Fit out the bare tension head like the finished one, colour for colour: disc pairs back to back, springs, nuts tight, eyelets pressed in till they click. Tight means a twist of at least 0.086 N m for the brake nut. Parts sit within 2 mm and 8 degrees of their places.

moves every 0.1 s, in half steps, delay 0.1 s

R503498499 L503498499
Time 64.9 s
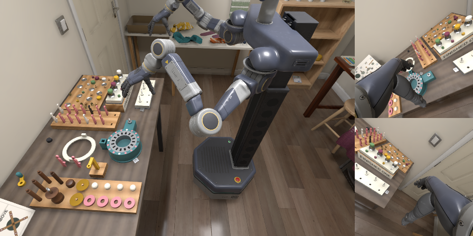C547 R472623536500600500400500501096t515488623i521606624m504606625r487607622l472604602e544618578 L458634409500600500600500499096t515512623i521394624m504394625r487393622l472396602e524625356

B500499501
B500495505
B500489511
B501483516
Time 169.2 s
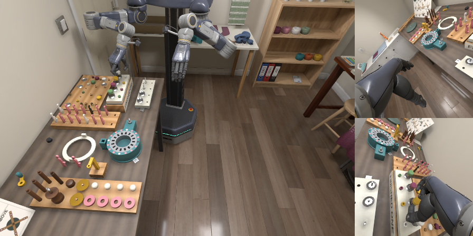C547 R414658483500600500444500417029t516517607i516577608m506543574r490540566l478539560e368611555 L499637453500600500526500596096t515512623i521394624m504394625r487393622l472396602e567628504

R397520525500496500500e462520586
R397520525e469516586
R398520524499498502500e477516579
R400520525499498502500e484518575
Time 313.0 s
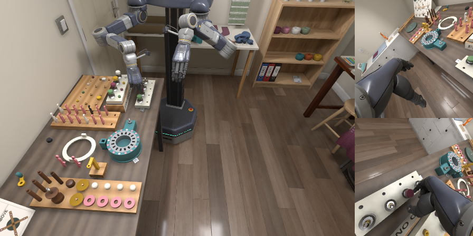C547 R440679478489596526539528412023t515522624i515576626m506544574r490541566l479539560e380631542 L499637453500600500526500596096t515512623i521394624m504394625r487393622l472396602e567628504

R492500527500488500500i500495500
R506498531500488500500i500495499
R521500528500488500500i501494499
R533502523501488498500
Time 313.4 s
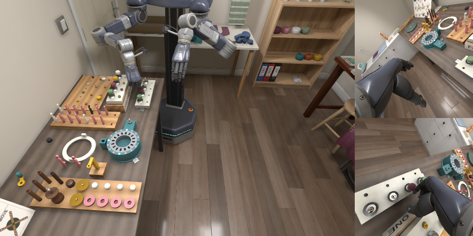C547 R437679482486596524546528416020t515522624i514570625m506543574r490541566l479539560e377631546 L499637453500600500526500596096t515512623i521394624m504394625r487393622l472396602e567628504

R541502513501486498500
R536502497500486500500i500505501
R525502484500486500500i500507502
R509500475500488500500i499507502
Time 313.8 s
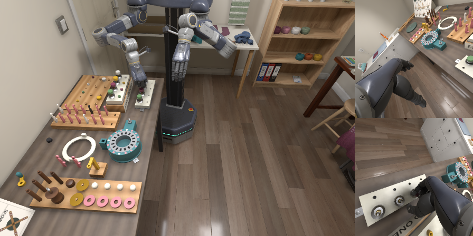C547 R444679484484596523553528420017t515522624i516565624m506543574r490541566l479539560e379632544 L499637454500600500526500596096t515512623i521394624m504394625r487393622l472396602e567628504

R493500471500490500500i499508501
R480500471500490500500e508492490
R467500477499488502500
R464502487499488502500i499500500
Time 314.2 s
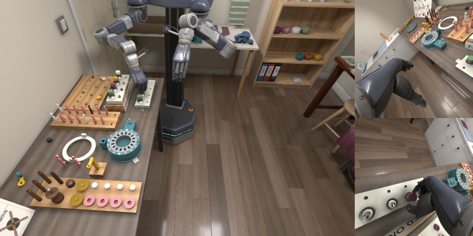C547 R443679477482596522561528426022t515522624i515575626m506543574r490541566l479539560e382631541 L500637453500600500526500596096t515512623i521394624m504394625r487393622l472396602e567628504

R466500500500490500500i499497500
R472498514500488500500
R485498524500488500500i500496500
R498498529500488500500i500496500
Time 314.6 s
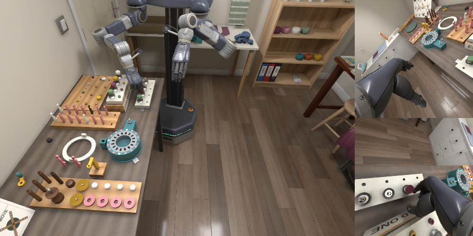C547 R436679477480596520568528432022t515522624i514575626m506543574r490541566l479539560e380632543 L499637453500600500526500596096t515512623i521394624m504394625r487393622l472396602e567628503

R512500532500488500500i501495499
R525502534501486498500i501496499
R537502525501486498500
R536500509502486501500i500505501e514492483
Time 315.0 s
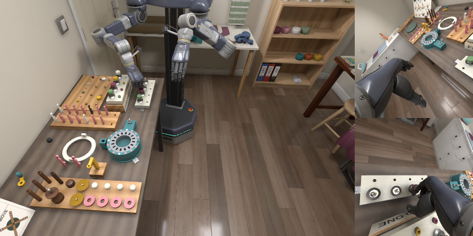C547 R438679483479596517574527438017t515522624i515565624m506543574r490541566l479539560e378633546 L499637453500600500526500596096t515512623i521394624m504394625r487393622l472396602e567628503

R530502491502486501500i500507501
R519500478500488500500i500506501
R505500471500488500500i499507501
R492500466500488500500i499506501
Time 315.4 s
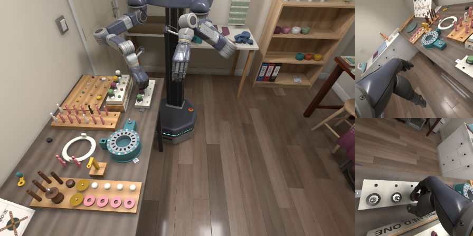C547 R444679481477596516580528446019t515522624i516570625m506543574r490541566l479539560e381632542 L499637453500600500526500596096t515512623i521394624m504394625r487393622l472396602e567628504

R479500468500490500500
R471500477498490499500i499500500
R468498492497488501500i499498500
R470498504499488502500i499497500
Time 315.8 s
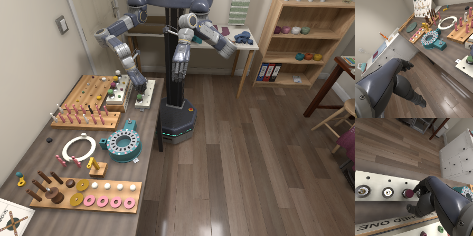C547 R440679474476596514584528453022t515522624i515575626m506543574r490541566l479539560e384631539 L499637453500600500526500596096t515512623i521394624m504394625r487393622l472396602e567628503

R477498517500488500500i500496500
R486500529500488500500i500495500
R499500536500488500500i501495499
R515500540503486499500i501496499e491500509
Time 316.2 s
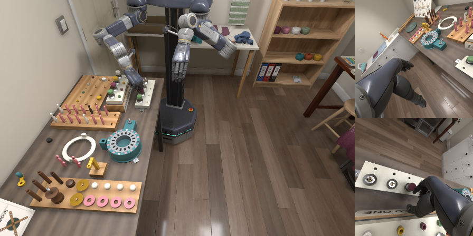C547 R435679477474596511587528460020t515522624i514571626m506543574r490541566l479539560e381632542 L499637453500600500526500596096t515512623i521394624m504394625r487393622l472396602e567628503

R527500533502486501500
R533500518500488500500i500505501
R532502499499488497500i500506501
R526502487499488493500i500506501
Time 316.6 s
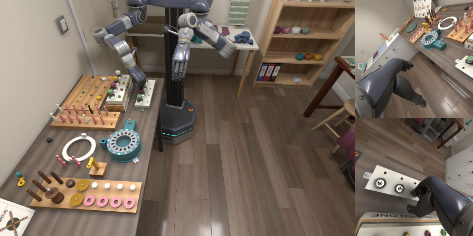C547 R440679482474596509591528469018t515522624i516566625m506543574r490541566l479539560e380632543 L499637454500600500526500596096t515512623i521394624m504394625r487393622l472396602e567628504

R512504475495488484500i499507501
R502506467490488472500i498508501
R499506472489494466500i498508501
R501508485492500468500i497504501
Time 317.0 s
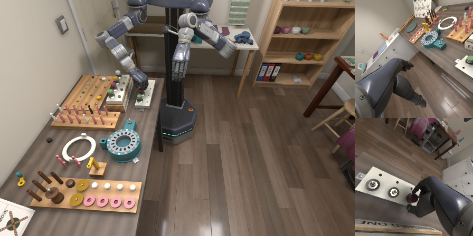C547 R443680477488599503597512478021t515522624i516573626m506543574r490541566l479539560e383636542 L499637454500600500526500596096t515512623i521394624m504394625r487393622l472396602e567628503

R505506498494502481500i499500500
Ri500497500
Ri501496499
R501498503500500500500
